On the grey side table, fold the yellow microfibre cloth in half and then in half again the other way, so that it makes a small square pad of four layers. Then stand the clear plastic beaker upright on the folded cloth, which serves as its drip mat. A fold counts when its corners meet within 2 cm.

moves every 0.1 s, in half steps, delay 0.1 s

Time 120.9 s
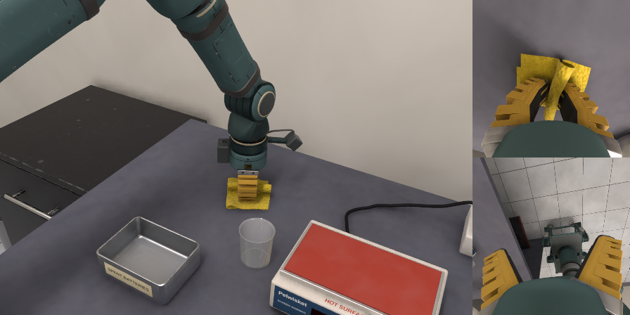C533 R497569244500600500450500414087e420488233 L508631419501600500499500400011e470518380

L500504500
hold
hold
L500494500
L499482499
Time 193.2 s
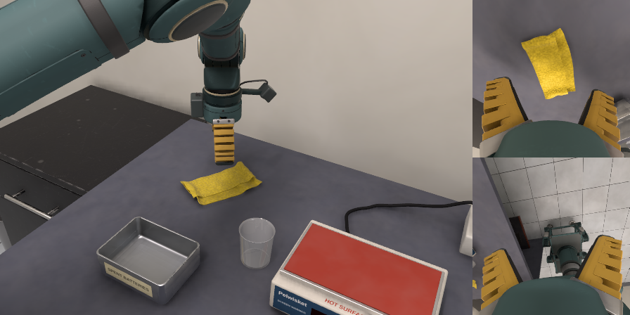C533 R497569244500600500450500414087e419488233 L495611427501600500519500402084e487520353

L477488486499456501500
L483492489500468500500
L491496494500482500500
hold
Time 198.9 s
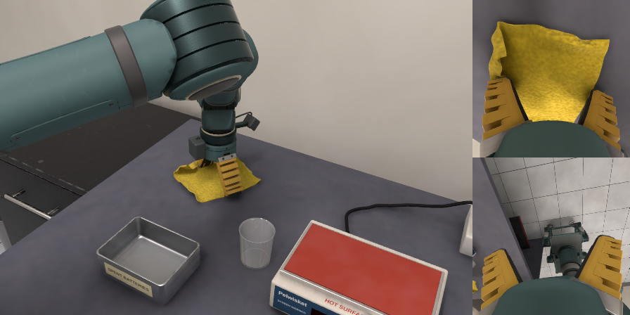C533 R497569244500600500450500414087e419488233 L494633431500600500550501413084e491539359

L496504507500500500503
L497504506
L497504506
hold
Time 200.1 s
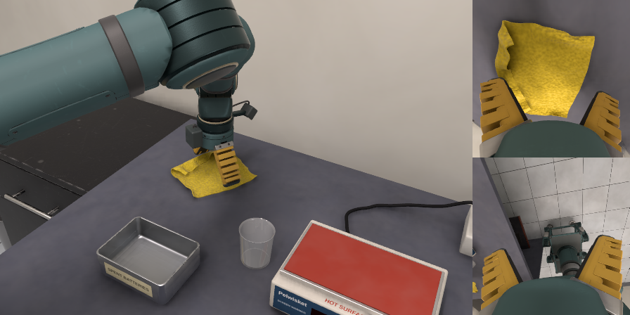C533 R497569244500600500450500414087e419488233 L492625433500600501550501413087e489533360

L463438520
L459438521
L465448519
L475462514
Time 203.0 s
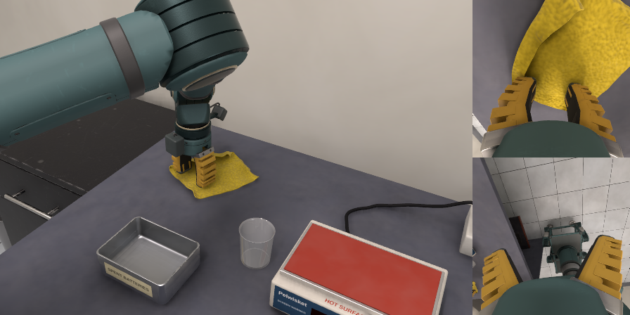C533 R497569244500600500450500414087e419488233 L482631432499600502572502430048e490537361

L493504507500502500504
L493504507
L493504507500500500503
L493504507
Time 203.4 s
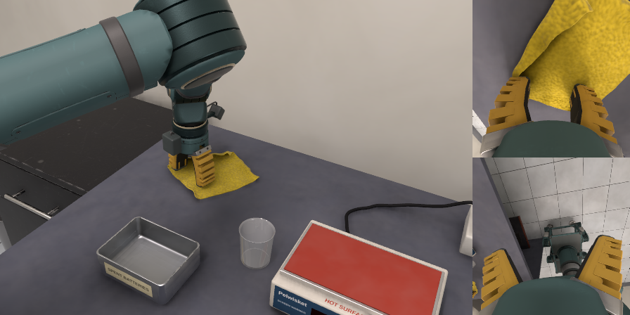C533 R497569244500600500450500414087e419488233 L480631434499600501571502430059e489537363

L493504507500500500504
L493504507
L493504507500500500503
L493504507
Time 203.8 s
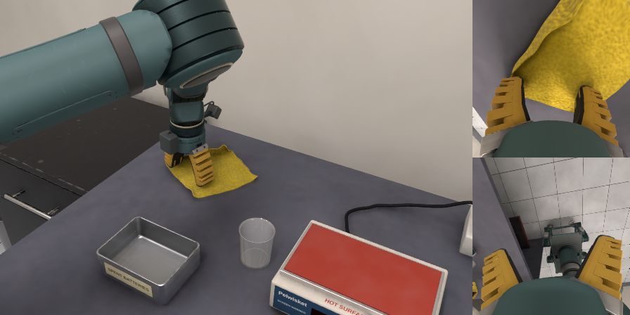C533 R497569244500600500450500414087e419488233 L479632435499600501571501430066e489538364

L493504507500500500503
L493504507
L493504507500500500504
L493506507
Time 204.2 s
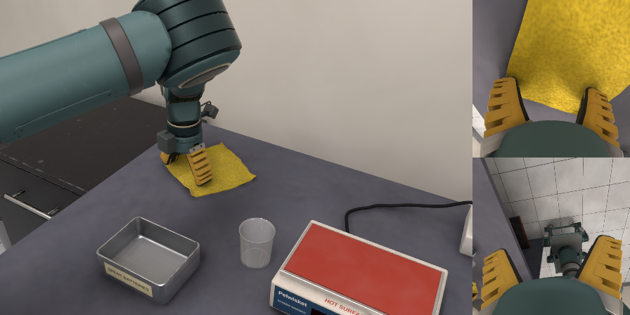C533 R497569244500600500450500414087e419488233 L477633437500600501571501430078e488539366

L493506507501500501504
L493506507
L494506506500500500500
L496504504
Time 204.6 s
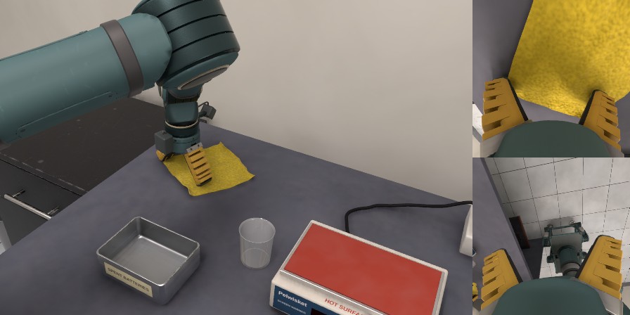C533 R497569244500600500450500414087e419488233 L476634438499600501571501430084e487540367

hold
hold
hold
L500488500
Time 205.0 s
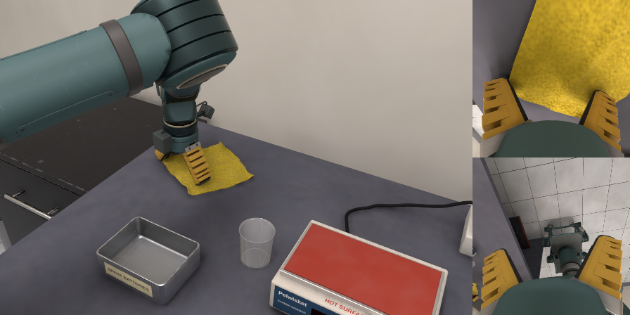C533 R497569244500600500450500414087e419488233 L475634438500600501571501430084e487540368

L500474500
L506462500500504500500
L511456503500510500500
L525452508500522500500
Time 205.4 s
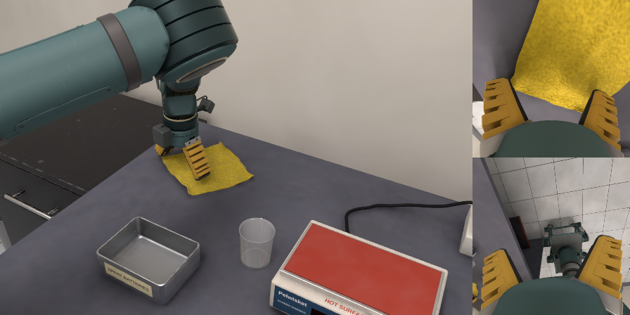C533 R497569244500600500450500414087e419488233 L476628438500600501570501429083e487535366

L540454511500532500503
L547454513500538500500
L544458513499538501504
L535466510499530499500
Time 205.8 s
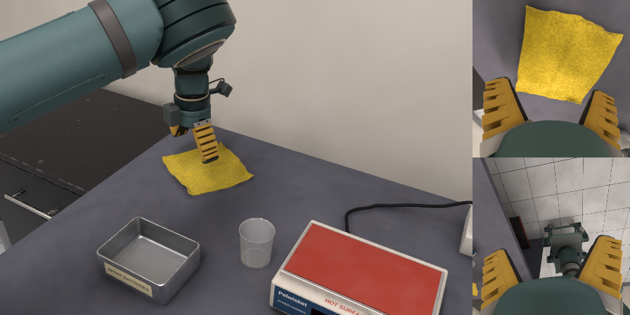C533 R497569244500600500450500414087e419488233 L484618441500600501552501415083e486531365

L527476507499522499500
L513488504
L504496501500504500500
hold
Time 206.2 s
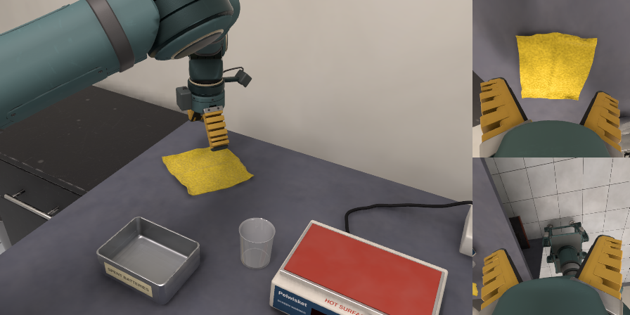C533 R497569244500600500450500414087e419488233 L488614442500600500540500408087e486530365

hold
hold
hold
L500518500500498500488
L499536499500494500470
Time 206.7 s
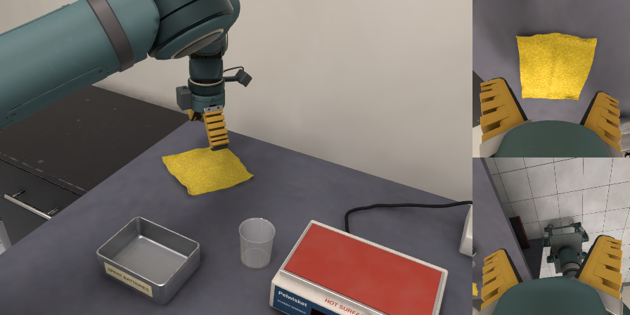C533 R497569244500600500450500414087e419488233 L488615442500600500540500408087e486531365

L497552497500492500500
L496558499500492500468
L499550499
L500540500500498500500
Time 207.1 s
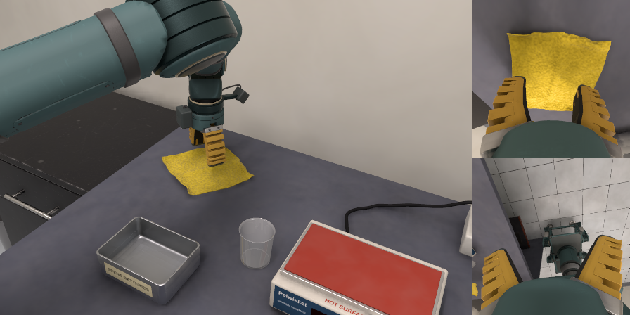C533 R497569244500600500450500414087e419488233 L488626442500600500545500411056e487537367

L500534500
L500530500
L500518500
hold
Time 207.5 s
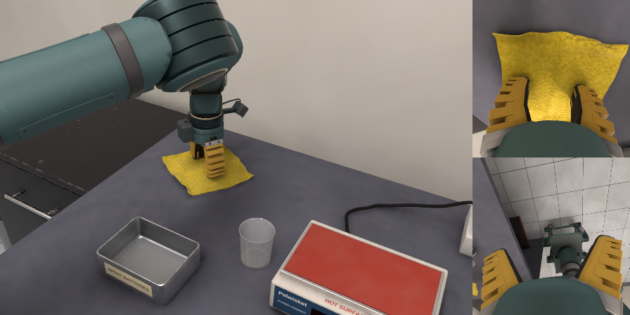C533 R497569244500600500450500414087e419488233 L488631442500600500545500411056e487541368

hold
hold
L500504500500500500494
hold
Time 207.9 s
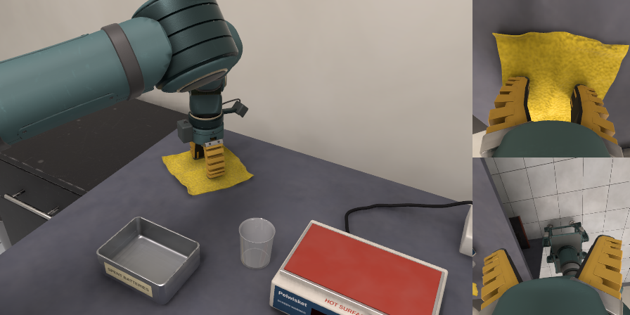C533 R497569244500600500450500414087e419488233 L488631442500600500545500411056e487541368

hold
hold
L500504500500500500494
hold
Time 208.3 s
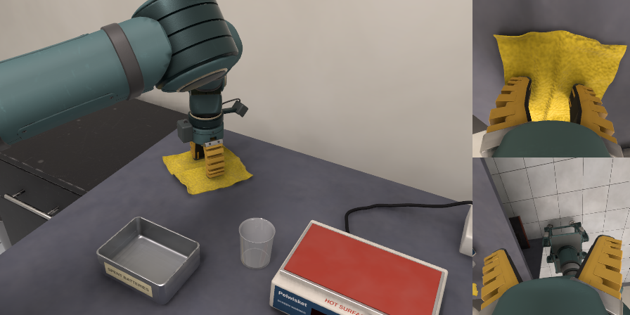C533 R497569244500600500450500414087e419488233 L488631442500600500545500411049e487541368

hold
hold
L500506500500500500494
hold
hold
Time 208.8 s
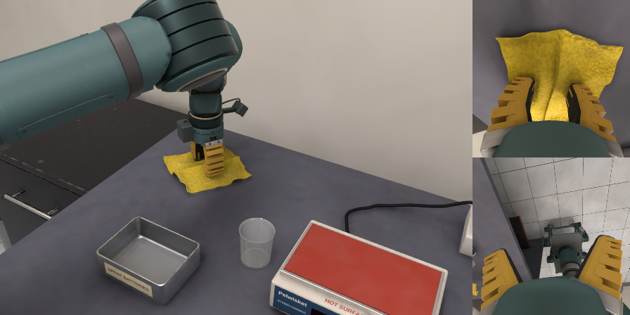C533 R497569244500600500450500414087e419488233 L488631442500600500545500411045e487541368

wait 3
L500506500500500500493
hold
hold
L500504500499500501504
hold
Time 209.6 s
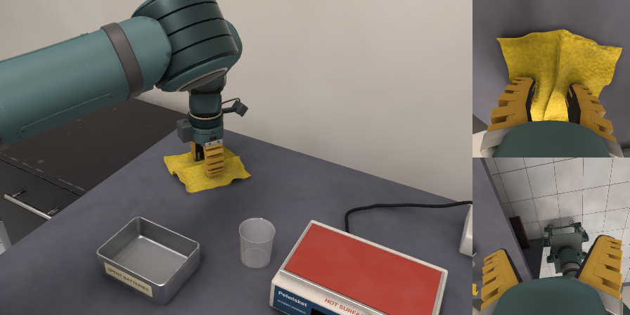C533 R497569244500600500450500414087e419488233 L488631442500600500545500411039e487541368

L500506500500500500500
hold
L501504499500500500492
hold
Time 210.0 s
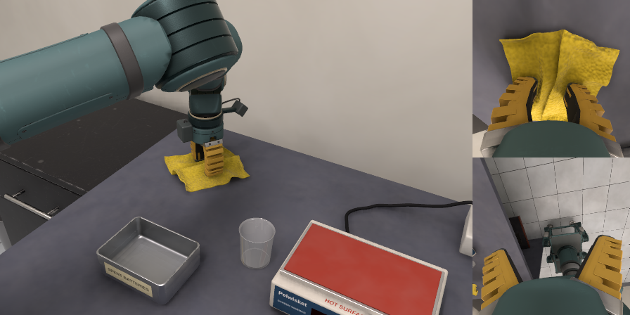C533 R497569244500600500450500414087e419488233 L488631442500600500545500411040e487541368

hold
hold
hold
L500506500500500500490
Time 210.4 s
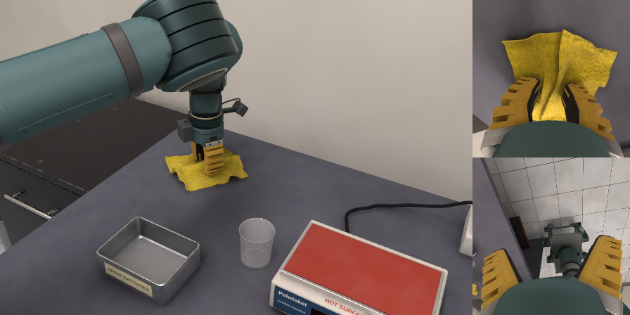C533 R497569244500600500450500414087e419488233 L488631442500600500545500411034e487541368

L500506500500500500494
hold
hold
hold
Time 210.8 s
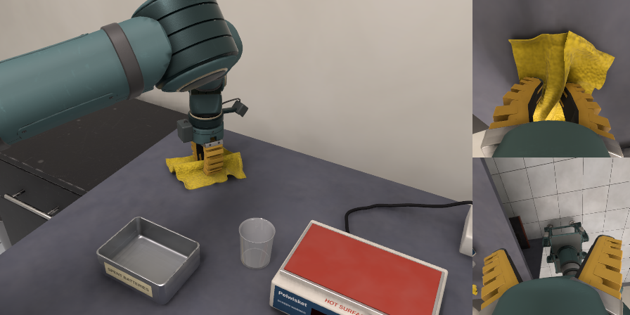C533 R497569244500600500450500414087e419488233 L488631442500600500545500411029e487541368

hold
hold
hold
L500504500500500500494
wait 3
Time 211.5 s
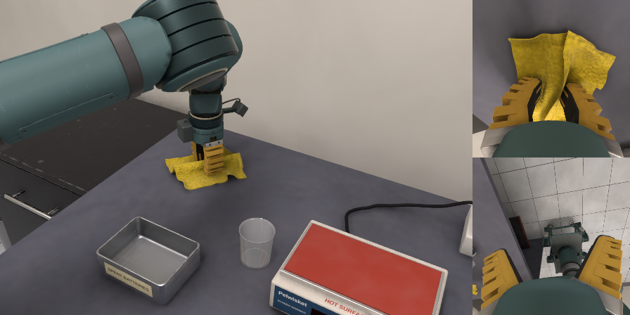C533 R497569244500600500450500414087e419488233 L488631442500600500545500411029e487541368

hold
hold
L500506500500500500494
hold
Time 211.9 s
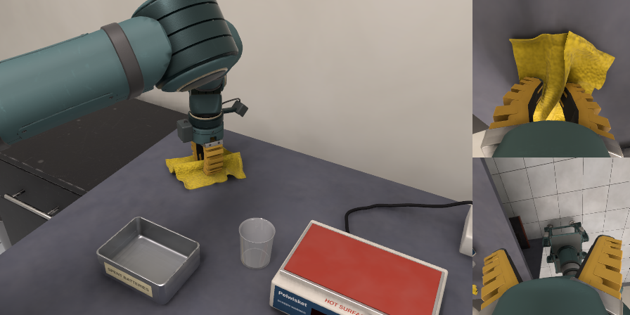C533 R497569244500600500450500414087e419488233 L488631442500600500545500411022e487541368

hold
hold
L500504500500500500494
hold
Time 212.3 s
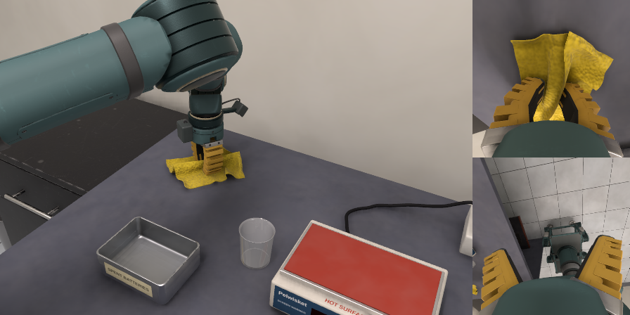C533 R497569244500600500450500414087e419488233 L488631442500600500545500411018e487541368

hold
hold
L500506500500500500494
hold
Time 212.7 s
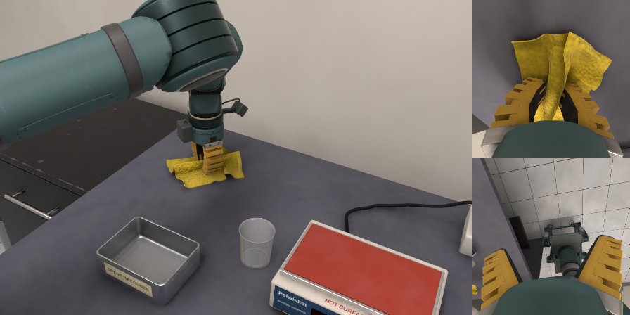C533 R497569244500600500450500414087e419488233 L488631442500600500545500411015e487541368

hold
hold
L500506500499500501493
L500506500499500501493
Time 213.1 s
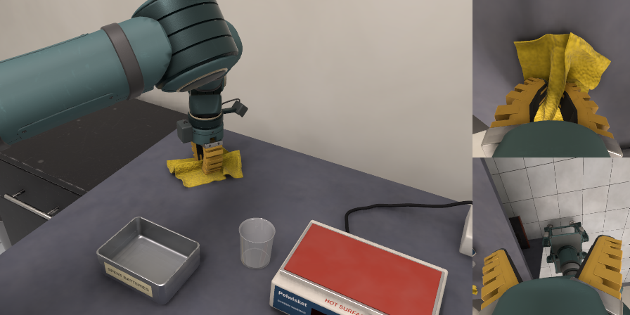C533 R497569244500600500450500414087e419488233 L488632442500600500545500411007e487541368

hold
hold
L500496500
L500484500
L499470501496500496500
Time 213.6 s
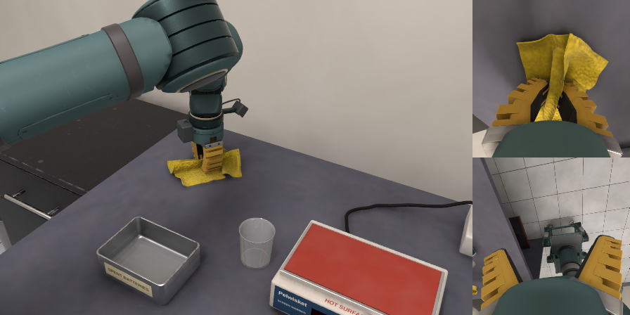C533 R497569245500600500450500414087e419488233 L488630442500600500545500411007e487540368

L499460504490500493500
L496454507484500493500
L494448511480500492500
L493450516477500489500
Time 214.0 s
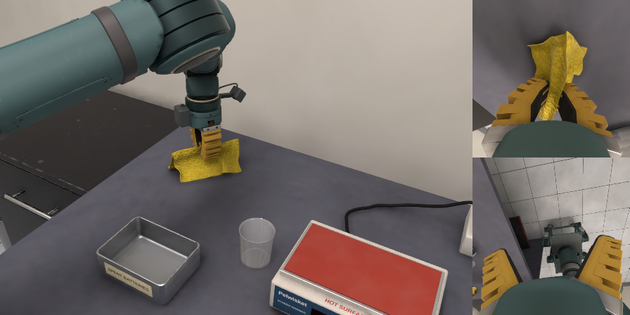C533 R497569244500600500450500414087e419488233 L487621443505599490545489411007e483535372

L490454521476500487500
L487462524476500487500
L489472523480502492500
L493484513489500494500
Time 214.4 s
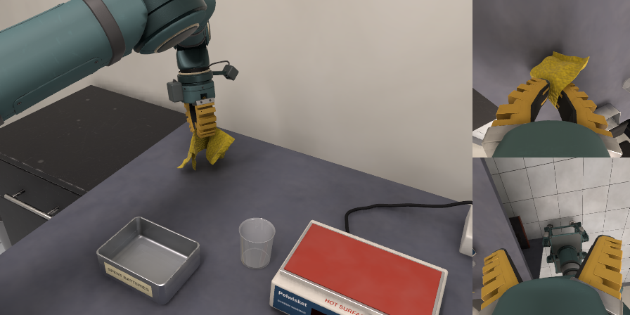C533 R497569244500600500450500414087e419488233 L485613448513596474543471414007e476534382

L499496504494500497500
hold
hold
hold
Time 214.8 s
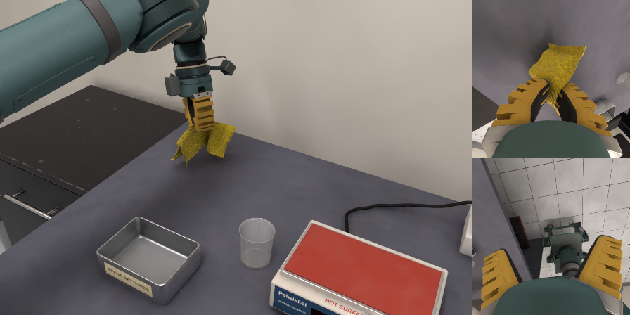C533 R497569244500600500450500414087e419488233 L485612448514595472543469415007e475535383

hold
L501500499500500500492
L501502499
hold
